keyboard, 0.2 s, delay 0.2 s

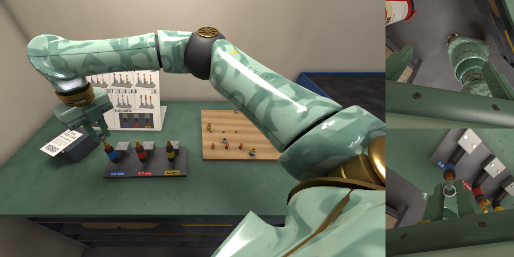R -262 327 311, 0 100 0, 58 0 82, 20. L -409 214 -47, 0 100 0, 77 0 64, 110. Base. Head -40 44. Camera 512, 0 69 72, 100 0 0

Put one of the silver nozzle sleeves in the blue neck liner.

R> f10 s1 x20
